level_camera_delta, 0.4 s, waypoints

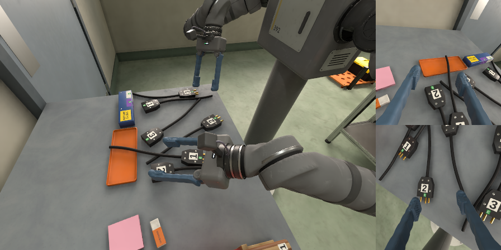R 68 381 556, -10 88 -46, -73 25 63, 73. L -55 363 225, -85 43 31, 28 -12 95, 73. Camera 507, 1 74 68, 100 -1 0

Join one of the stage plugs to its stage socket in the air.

R524540409534527505500 L491534519491477442500
